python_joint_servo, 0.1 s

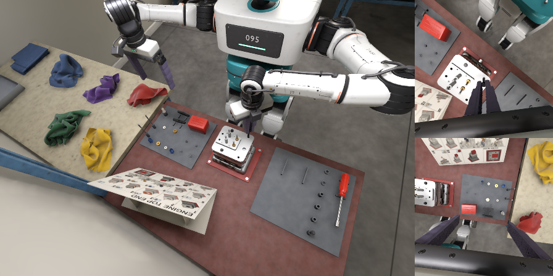R joints 114 59 -81 108 -68 114 -125, 383 -285 359, 0 0 -100, 0 -100 0, 128. L joints 108 31 -98 117 104 -84 130, 366 89 215, 0 0 -100, -72 69 0, 9. Torso joints 380. Base. Camera 724 209 866, -35 -34 -88, -47 87 -15
right.servo_j([1.989, 1.029, -1.412, 1.883, -1.180, 1.982, -2.188])
right.gripper.move(0.128)
left.servo_j([1.890, 0.544, -1.717, 2.037, 1.822, -1.468, 2.266])
left.gripper.move(0.009)
torso.move(0.380)
base.move(0.000, 0.000, 0.000)

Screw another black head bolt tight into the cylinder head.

left.servo_j([1.886, 0.547, -1.720, 2.040, 1.816, -1.465, 2.265])
left.gripper.move(0.000)
